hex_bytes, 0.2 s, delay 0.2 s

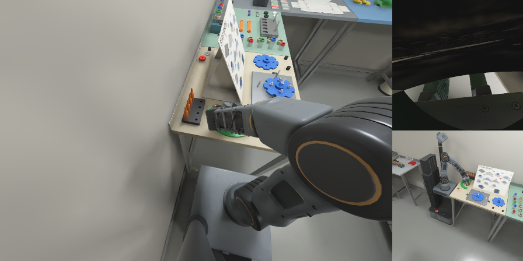R 196 471 368, 67 50 55, -64 0 77, 29. Base. Head 12 60. Camera 497, 0 87 50, 100 0 0

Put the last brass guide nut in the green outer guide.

80080080080080080095C800800800800800
